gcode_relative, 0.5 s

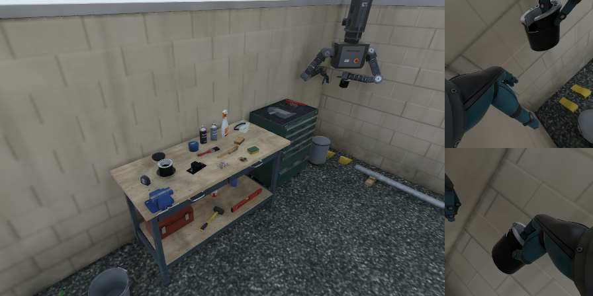R 222 -132 1149, 41 -24 -88, 76 -45 47, 7, tips 14 33 124, 19 56 125, 3 55 125, -14 64 121. L 329 58 1096, -1 2 -100, -46 89 2, 96, tips 27 7 125, 22 -109 123, 4 -109 125, -13 -107 121. Base. Camera -2959 1453 2096, 85 0 -52, -1 -100 0

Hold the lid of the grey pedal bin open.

T1 G91 G1 X0.0 Y0.0 Z0.0 A0.0 B0.0 C0.0 S0.0
T2 G91 G1 X0.0 Y0.0 Z0.0 A0.0 B0.0 C0.0 S30.1
T2 M100 (thumb) 12.2 -88.9 -46.9
T2 M100 (index) 3.9 -23.3 -19.4
T2 M100 (middle) -0.1 -36.1 -20.8
T2 M100 (ring) -4.1 -31.4 -19.8
